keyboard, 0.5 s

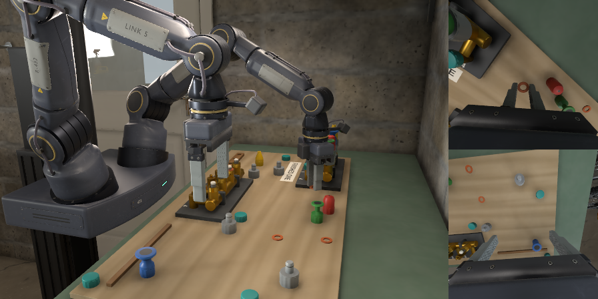R -28 251 669, 0 100 0, -32 0 -95, 110. L 232 384 990, 1 100 -1, 28 -1 -96, 24. Base. Camera 447, -1 27 96, 100 3 0

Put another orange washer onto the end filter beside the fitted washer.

L> a95 r41 w58 e16 x4
